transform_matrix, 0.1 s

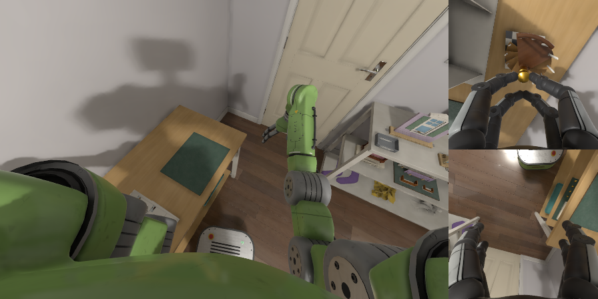R 569 -177 277, 0 0 -100, 0 100 0, 126, tips 18 -74 147, 18 74 147, -18 74 147, -18 -74 147. L 76 658 228, 7 0 -100, 1 100 0, 15, tips 18 16 146, 18 -16 145, -18 -5 146, -18 5 146. Base. Camera 101 14 873, 53 9 -85, 17 -99 0
right matrix: -1.000 0.000 -0.002 0.569 0.000 1.000 -0.001 -0.177 0.002 -0.001 -1.000 0.277; gripper: 0.126; thumb: 0.018 -0.074 0.147; index: 0.018 0.074 0.147; middle: -0.018 0.074 0.147; ring: -0.018 -0.074 0.147
left matrix: -0.998 0.014 0.066 0.076 0.014 1.000 0.001 0.658 -0.065 0.002 -0.998 0.228; gripper: 0.015; thumb: 0.018 0.016 0.146; index: 0.018 -0.016 0.145; middle: -0.018 -0.005 0.146; ring: -0.018 0.005 0.146
base: 0.000 0.000 0.000

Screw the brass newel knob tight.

right matrix: -1.000 0.000 -0.002 0.568 0.000 1.000 -0.001 -0.177 0.002 -0.001 -1.000 0.277
left matrix: -0.866 0.497 0.057 0.074 0.496 0.868 -0.032 0.649 -0.065 0.001 -0.998 0.227; gripper: 0.000; thumb: 0.019 0.000 0.139; index: 0.018 0.006 0.135; middle: -0.018 0.019 0.132; ring: -0.018 -0.019 0.132
